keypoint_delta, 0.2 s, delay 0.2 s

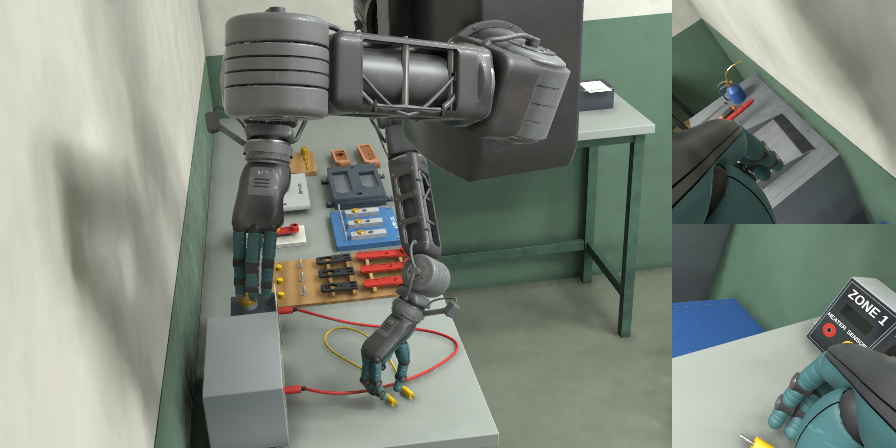R 26 1020 1438, 0 100 -6, -86 -3 -51, 21, tips 15 29 125, 24 65 126, 6 65 126, -10 41 67. L -154 569 1102, -10 99 11, 8 -10 99, 96, tips 15 12 123, 21 -106 124, 4 -106 125, -13 -107 122. Base. Camera 1050, -3 42 90, 100 7 0

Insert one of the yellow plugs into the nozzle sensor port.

R496516498503499502510502506t500500500i499500500m499500499r500500500 L500500500 B500500500
